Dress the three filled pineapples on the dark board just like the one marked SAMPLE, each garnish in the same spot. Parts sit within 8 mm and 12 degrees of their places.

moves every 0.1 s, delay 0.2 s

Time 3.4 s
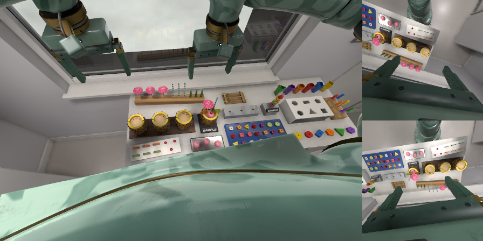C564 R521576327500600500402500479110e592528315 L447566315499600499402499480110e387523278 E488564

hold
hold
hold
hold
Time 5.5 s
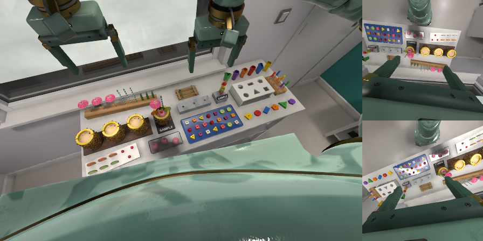C564 R520573327500600499402500479110e595527314 L447563315499600499402499480110e390521279 E488564

B492466476
B494471479
B495476483
B496482487
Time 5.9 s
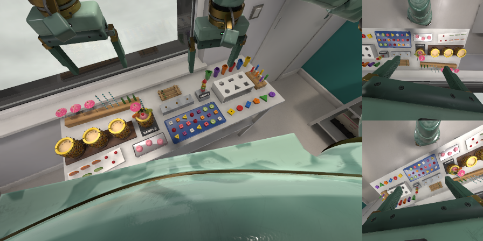C564 R520573327500600499402499479110e593527314 L447563315499600499402499480110e388521279 E488564

B497488491
B499493495
hold
hold
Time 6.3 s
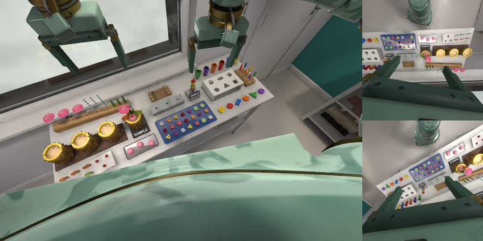C564 R520573327500600499402499479110e591527315 L447563315499600499402499480110e387521278 E488564

hold
hold
hold
hold
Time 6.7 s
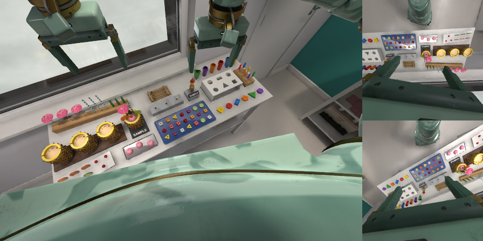C564 R520573327500600499402500479110e592527315 L447563315499600499402499480110e387521278 E488564

R500500499 L500500499
R499503500e500500500 L500503500e500498499
R499507500e501502499 L500507500e500496498
R500510499e501505499 L500510500e499499497
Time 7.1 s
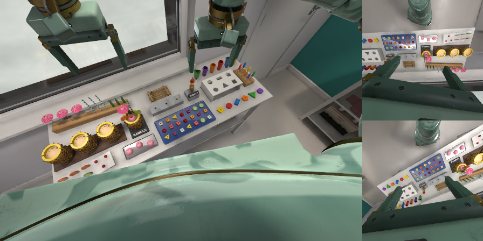C564 R520573327500600499402500479110e592527315 L447563315499600499402499480110e387521278 E488564

R501513499e501509499 L500513499e499504497
R501517499e501513499 L500517499e499508498
R500519500e501514500 L500520500e500510498
R500523500e501517500 L500523500e500513498
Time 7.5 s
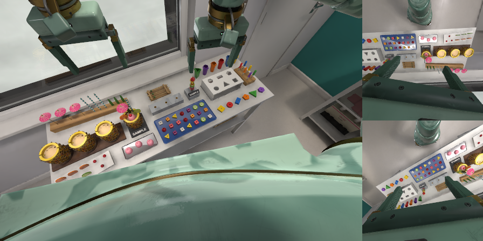C564 R520573327500600499402500479110e592525315 L447563315499600499402499480110e387517277 E488564

R500525499e501520500 L500524499e500517499
R500521499e500518500 L500521499e500516499
R500520499e500517500 L500520500e500515499
R500520500e500518500 L501519499e500515499
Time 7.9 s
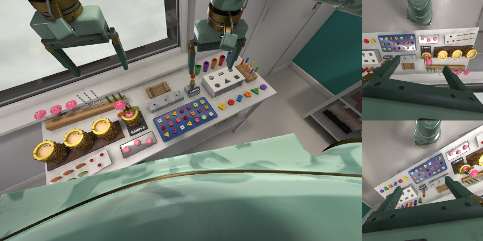C564 R520574327500600499402500479110e592524314 L447564315499600499402499480110e387514276 E488564

R500519500e500518500 L500520499e500516499
R500519500e500519500 L500520500e500517499
R500522499e500521500 L500522500e500518500
R500522499e500519500 L500521499e500517500
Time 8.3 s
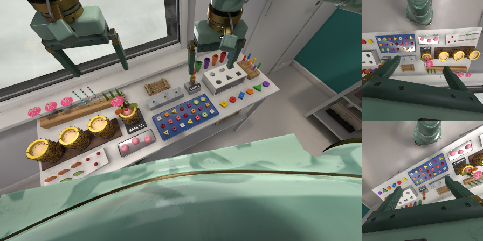C564 R520574326500600499402500479110e592523314 L447564314499600499402499480110e387512275 E488564

R500519500e500518500 L500519499e500516500
R500518500e500518500 L500518500e500516500
R500520499e500519500 L500520500e500517500
R500520499e501519501 L500520499e500518500
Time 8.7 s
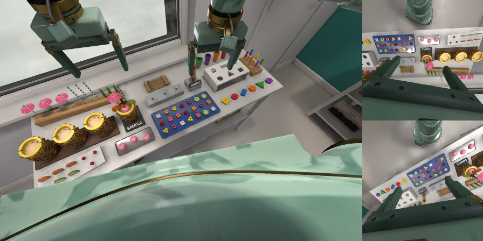C564 R521574326500600499402500479110e592523314 L447565314499600499402499480110e387511275 E488564

R500521500e500520501 L500521499e500519501
R500519500e500518501 L500519500e500517501
R500518500e500517501 L500518500e500516501
R500517500e500516501 L501516500e500515500
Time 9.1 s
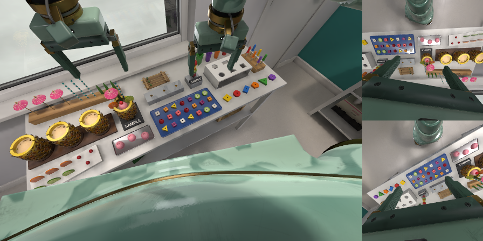C564 R521575325500600499402500479110e593522314 L447565313499600499402499480110e387510274 E488564

R501519499e501519501 L500519499e500517500
R501521499e501521501 L500522499e500519501
R500522500e500521502 L500522500e499519501
R500521500e500520502 L500520500e500518501
